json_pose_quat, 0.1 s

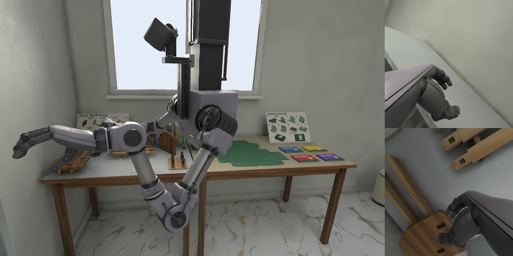R 566 -607 879, 88 13 -45, -45 -7 -89, 44, tips 15 17 125, 23 76 125, 5 76 125, -11 40 66, -27 37 59. L 577 315 1222, 78 12 -61, -62 12 -77, 49, tips 15 -15 124, 23 -79 126, 5 -79 125, -14 -80 122, -35 -80 110. Base. Camera 402 853 1438, -36 -89 -28, -93 37 2
{"right": {"position": [0.566, -0.607, 0.879], "rotation": [0.396, -0.645, 0.556, -0.342], "gripper": 0.044, "thumb": [0.015, 0.017, 0.125], "index": [0.023, 0.076, 0.125], "middle": [0.005, 0.076, 0.125], "ring": [-0.011, 0.040, 0.066], "little": [-0.027, 0.037, 0.059]}, "left": {"position": [0.577, 0.315, 1.222], "rotation": [0.362, -0.616, 0.654, -0.251], "gripper": 0.049, "thumb": [0.015, -0.015, 0.124], "index": [0.023, -0.079, 0.126], "middle": [0.005, -0.079, 0.125], "ring": [-0.014, -0.080, 0.122], "little": [-0.035, -0.080, 0.110]}, "base": [0.000, 0.000, 0.000]}

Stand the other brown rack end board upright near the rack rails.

{"right": {"position": [0.565, -0.608, 0.870], "ring": [-0.012, 0.040, 0.066], "little": [-0.027, 0.038, 0.059]}, "left": {"middle": [0.005, -0.078, 0.125], "ring": [-0.014, -0.079, 0.122], "little": [-0.035, -0.080, 0.109]}}
